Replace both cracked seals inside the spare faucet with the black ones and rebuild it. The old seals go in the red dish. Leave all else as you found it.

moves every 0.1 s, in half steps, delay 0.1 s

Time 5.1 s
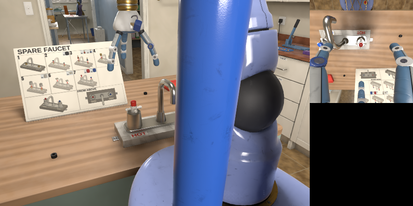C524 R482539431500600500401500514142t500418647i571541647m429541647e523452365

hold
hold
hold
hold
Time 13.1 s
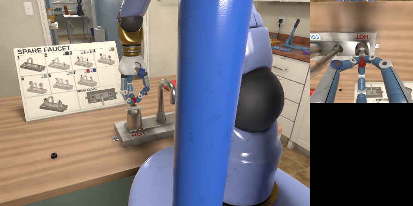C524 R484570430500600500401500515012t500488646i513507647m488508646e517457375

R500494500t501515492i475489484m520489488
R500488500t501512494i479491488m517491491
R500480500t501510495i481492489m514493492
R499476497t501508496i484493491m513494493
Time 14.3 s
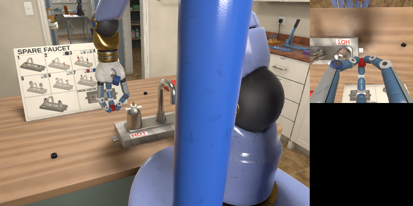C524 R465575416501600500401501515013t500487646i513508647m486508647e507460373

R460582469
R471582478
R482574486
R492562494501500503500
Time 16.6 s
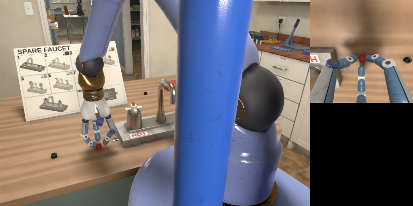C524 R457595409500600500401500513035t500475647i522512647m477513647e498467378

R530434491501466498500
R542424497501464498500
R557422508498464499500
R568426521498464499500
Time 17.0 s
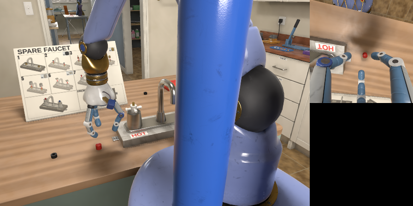C524 R464581408500600501401500488057t500463647i531518647m469518647e511458372

R576434536499464497500e556470475
R577446548499464497500e545480483
R571462558499466497500
R562478567499466497500
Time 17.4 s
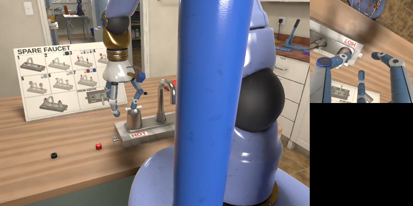C524 R480568416499600500407500462057t500463647i532518647m469518647e522453368

R539496564499464497500
R515512553501466498500
R502520530501480498500
R499518511
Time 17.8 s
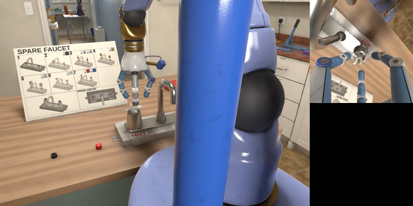C524 R487568428500600500419500441057t500463647i532518647m469518647e523456375

R500510500
R501506498
hold
hold
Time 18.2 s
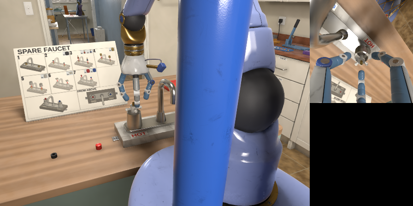C524 R487570429501600500420500440057t500463647i532518647m469518647e522456376

hold
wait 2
R499510502
R499522502499498502500
R499530502
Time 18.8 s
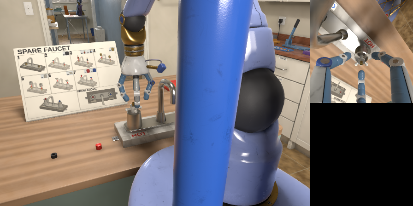C524 R486571429501600500420500440057t500463647i532518647m469518647e522457377

R501530503
R502522501
R500514500
hold
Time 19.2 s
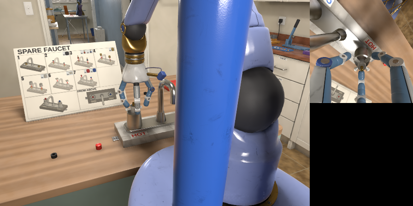C524 R487577429500600499420500440057t500463647i532518647m469518647e521459380

R500502500
hold
hold
Rt500505500i495497500m505497500
hold
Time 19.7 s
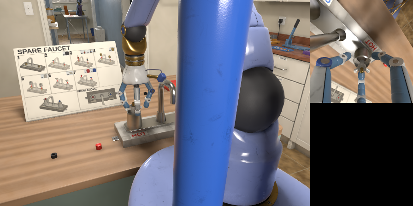C524 R486578429500600500420500440056t500464647i531518647m469518647e521459380

Rt500505500i495497500m505497500
Rt500505500i495497500m505497500
Rt500505500i495497500m505497500
Rt500505500i495497500m505497500
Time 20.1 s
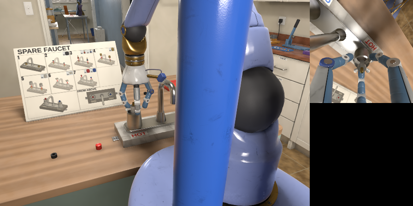C524 R486578429500600500420500440042t500471647i526514647m475515647e520459380

Rt500505500i499500499m501500499
Rt500503499i495497498m506497498
Rt500506498i490495496m510494496
Rt500508496i486492494m514492494
Ri487493495
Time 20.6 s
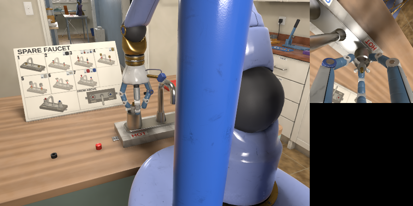C524 R486578429500600500420500440040t500473647i525514647m476514647e520459380

hold
hold
R500490500i487495495m512494495
R500478500
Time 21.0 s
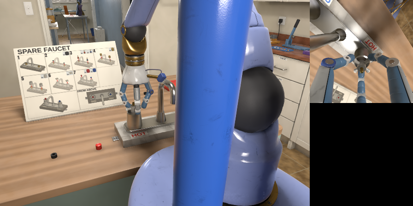C524 R486577429500600500420500440039t500473646i525513646m476513647e521459380

R500466500
R500458500
R500454500
R498456499
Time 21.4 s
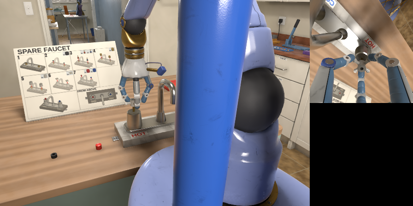C524 R486570429500600500420500440039t500473646i524513646m476514647e523456376

R479466500
R455480499
R431504497500498500500
R417526499
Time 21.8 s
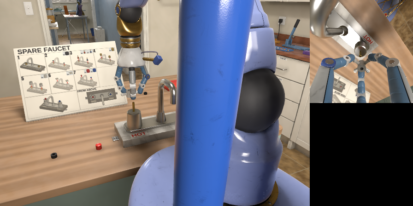C524 R480564429500600500420500440039t500473646i524513646m476514647e520457376

R410544500
R410556500
R419568500
R428578498
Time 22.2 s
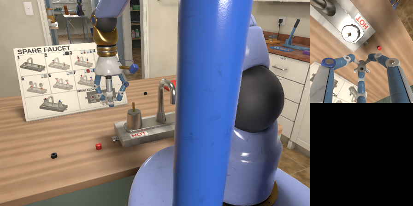C524 R461574429501600499421500439039t500473646i524513646m476514647e508466384

R444584499
R457586500
R475578500
R488566501
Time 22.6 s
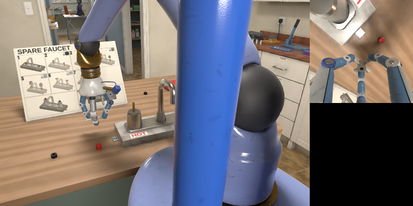C524 R450592429501600499421500439039t500473646i524513646m476514647e498478390

R497546501
R500528500
R501516498
hold
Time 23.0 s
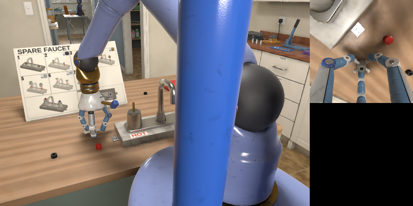C524 R449601429500600500421500439039t500473646i524513646m476514647e495482393

R502502501
hold
hold
Ri487496495m513494495
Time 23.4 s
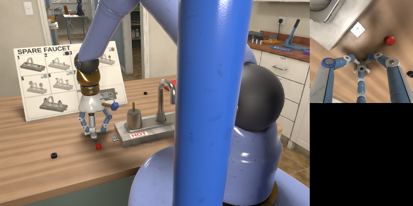C524 R449601429500600500421500439039t500473646i524513646m476514647e495482393

hold
hold
Rt500504499i493497498m507497498
R500500500500498500500t500499500i500499500m501500500
Ri501500500m499500500
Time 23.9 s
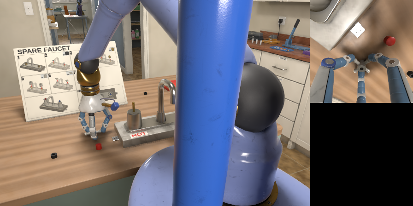C524 R449601429500600500421500439040t500473646i525514647m475514647e495482393

R500496500500502500500t500498500i501501500m499501500
R500488500t500498500i502501500m498501500
R500480500t500497500i502502500m498501500
R500470500t500492500i507504500m493504500
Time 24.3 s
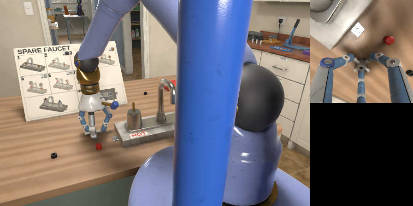C524 R449599429500600500421500439045t500470646i527515647m473515647e496481392

R501460498500502500500t500492500i507504500m493504500
R503452499500514500500t500493500
R509446500500528500500
R520434501500536500500
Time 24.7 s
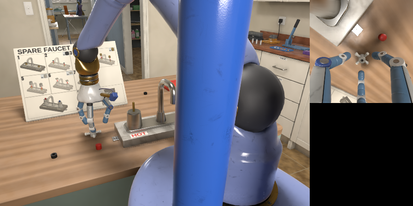C524 R450589429500600500415500448061t500461646i533519647m467519647e499475388

R533426502500536500500
R549426501500536500500
R564432503498536499500
R573440503498536499500
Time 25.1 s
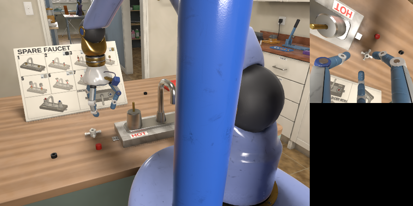C524 R460574429500600501404500473062t500461646i534519647m466519647e507465381

R580448504498534499500
R584462504498534499500
R582476503498536499500
R569496503498536499500
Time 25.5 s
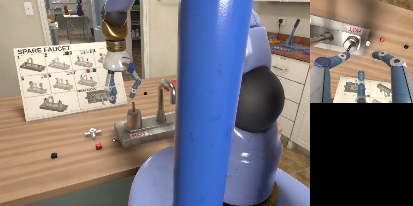C524 R477566430499600500400499499062t500461646i534519647m466519647e517457375

R551512502499532497500e505496491
R528526503499520497500
R508532502500508500500
R500532500500502500500
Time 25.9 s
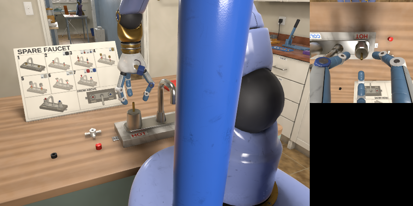C524 R484570430500600500401500515062t500461646i534519647m466519647e517457375

R500528500
R500520500
R500512500
hold
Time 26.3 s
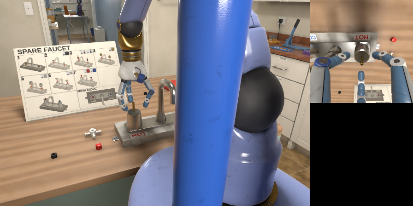C524 R484575430500600500401500515062t500461646i534519647m466519647e515459377

hold
hold
R500500500
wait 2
R500514500
R500530500
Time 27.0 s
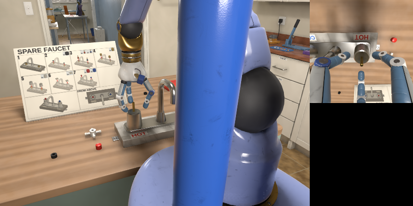C524 R484576430500600500401500515062t500461646i534519647m466519647e515459378

R500538500
R500538500
R501530498
R501520498
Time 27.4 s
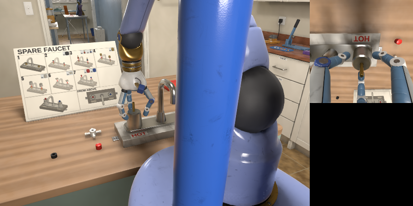C524 R484584430500600500401500515062t500461646i534519647m466519647e513463381

hold
hold
hold
Rt500504500i495498499m506497499
Ri495498499
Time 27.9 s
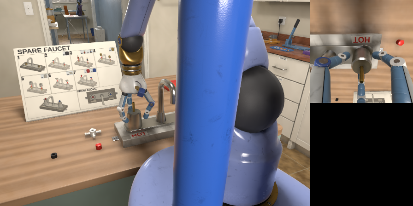C524 R484585430500600500401500515060t500462646i533519647m467519647e512463382

Rt500504500i495498500
Rt500504500i496498500m504498500
Rt500504500i497498500m504498500
R500500500t500504500i496498500m504498500
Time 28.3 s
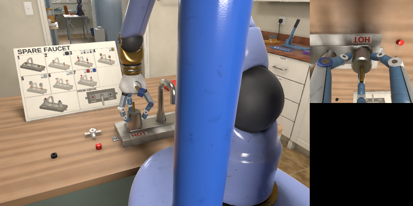C524 R484585430500600500401500515049t500467646i528516646m472516647e512463382

Rt500504500i501500500m499500500
Rt500500501i499500500m501499500
Rt500503499i495497498m506497498
Rt500506498i490494497m511494497
Rt500509497i488493496m513493496
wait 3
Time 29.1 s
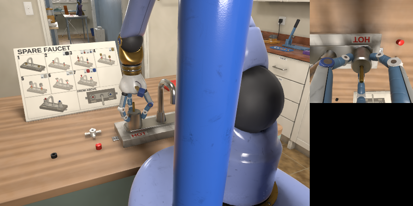C524 R484585430500600500401500515045t500470646i527515646m473515647e512463382

R500486500
R500472500
R500456500
R500444500
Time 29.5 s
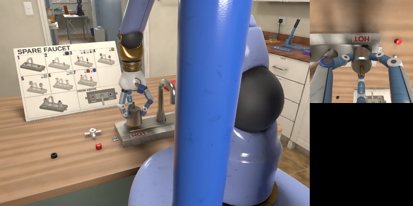C524 R484580430500600500401500515045t500469646i527515646m474515647e514461379

R500428500
R503418499
R502424501
R498440504
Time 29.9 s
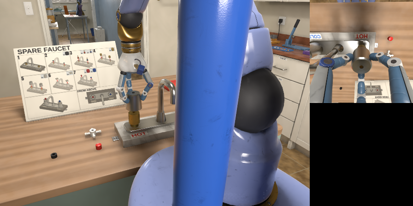C524 R484564430500600500401500515045t500469646i527515646m474515647e519456372

R491460520
R487478538
R480502559
R474524574
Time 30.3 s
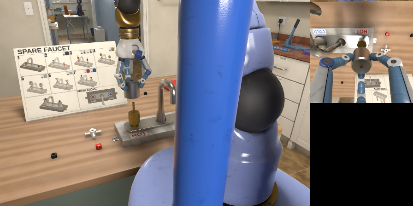C524 R481559437500600500401500515045t500469646i527515646m474515647e517458376

R470544582
R471556580i488496496m511495496
R475568573
R478576563
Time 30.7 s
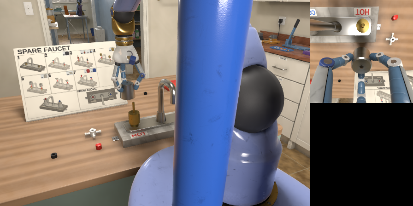C524 R475570454501600499401501515045t500470646i527516646m474515647e510471391

R483582550
R487584536
R492576523
R496562512
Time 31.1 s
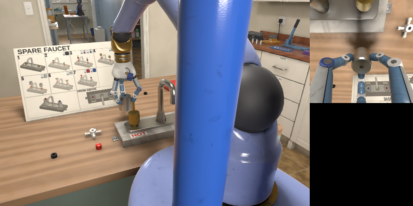C524 R472587462501600499401501515045t500470646i527516646m473515647e506484401

R498544504
R500528500
R501516498
R501508498
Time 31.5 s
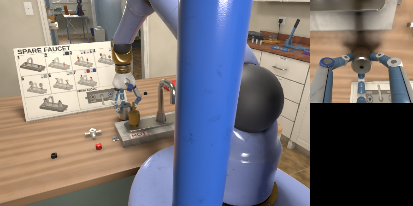C524 R472595463500600500401500515045t500470646i527516646m473515647e505488403

R500502500
hold
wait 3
R500500500500498500500t500504499i494497499m506497498
R500500500500496500500t500501500i499500500m501500500
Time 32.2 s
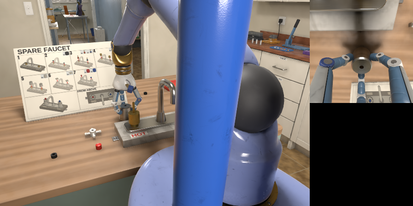C524 R472595463500600500401500515045t500470646i527516646m473515647e505488403

R500498500500498500500t500499500i501501500m499500500
R500496500500502500500t500498500i501501500m499501500
R500488500t500498500i502501500m498501500
R501474498t500497500i502501500m498501500
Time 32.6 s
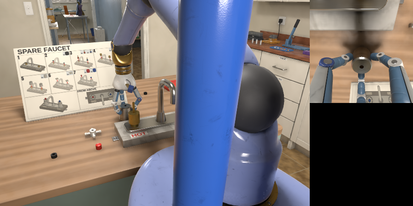C524 R472595463500600500401500514049t500468647i528517647m472516647e505487403

R501460498t500494500i505503500m495503500
R500452500500506500500i504502500
R501456498500536500500t500496500
R502464496499568502500e484482478
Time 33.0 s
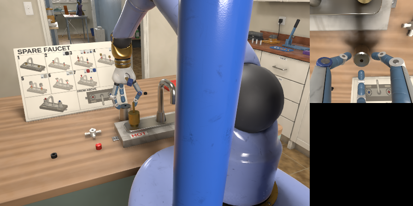C524 R472586463500600500402500519059t500462647i532519647m467519647e506483400

R502466492499584502500i501500500
R504462488500586500500
R509460480498586499500
R510460473499586502500
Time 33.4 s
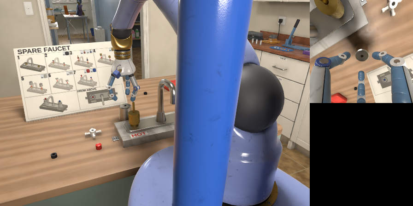C524 R473578461500600500431500572061t500461647i533519647m467519647e502478394

R510464469500586500500
R512468465500586500500
R513472464500586500500
R514474460499588502500
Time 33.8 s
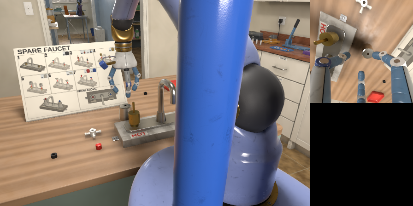C524 R475571454500600501488499599061t500461647i534519647m467519647e501470385

R515478458497586501500
R515480458498586499500
R515484458498586499500
R516486457500586500500
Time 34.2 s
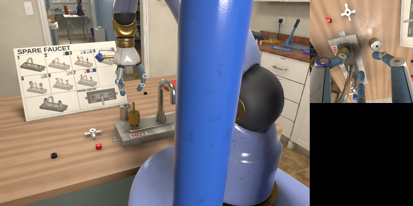C524 R478566445500600501550500587061t500461647i534519647m467519647e501464376

R517490455500586500500
R515492454500586500500
R515498456498586499500e492488460
R514504460498586499500e487492464
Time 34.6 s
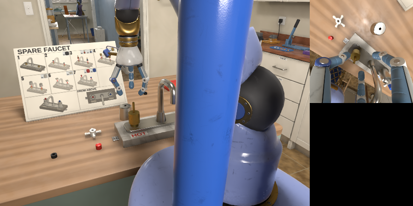C524 R482565435500600501592500539061t500461647i534519647m467519647e501460366

R509512471500588500500e482498474
R508520481500582500500e479506484
R505530491500550500500
R501536498500518500500
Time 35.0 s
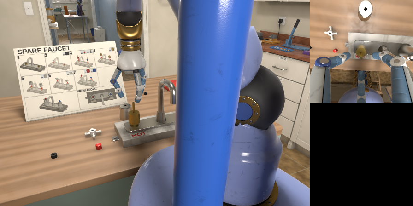C524 R484568430500600501598500480061t500461647i534519647m467519647e497461363

R500536500
R500532500
R500524500
R500514500
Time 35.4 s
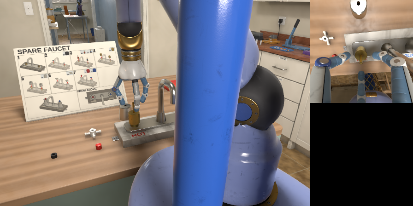C524 R484575430500600501597500477061t500461647i534519647m467519647e494464365

hold
hold
hold
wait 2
R500512500t500505500i496498500m505497500
